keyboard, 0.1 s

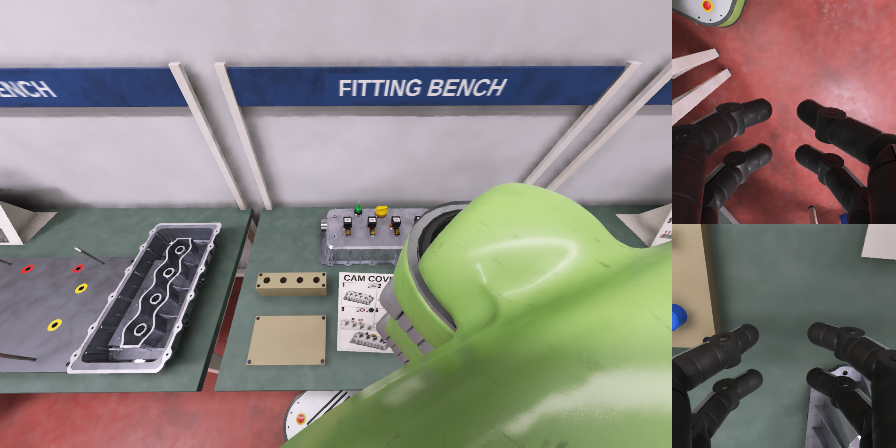R 512 730 375, -1 100 0, -100 -1 -6, 32, tips 19 -24 146, 18 24 147, -18 24 146, -18 -24 147. L -461 646 -282, 0 100 0, -47 0 -89, 16, tips 18 16 147, 18 -16 147, -18 -16 147, -18 17 147. Base. Head -38 52. Camera 814, 0 78 62, 100 0 0

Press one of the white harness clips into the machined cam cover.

R> d20 f5 s12 e1
